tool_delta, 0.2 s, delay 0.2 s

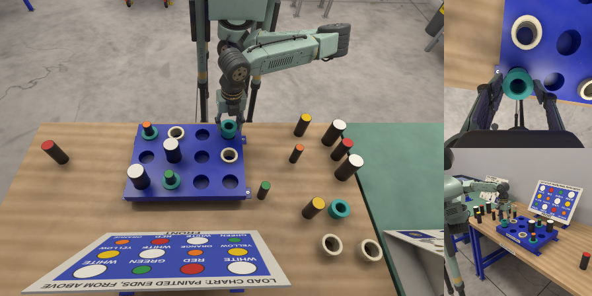R 44 653 518, 0 100 0, -98 0 -19, 57. Base. Camera 770, 3 84 54, 100 -3 0

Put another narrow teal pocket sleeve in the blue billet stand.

R501500515500500500491 B500500500
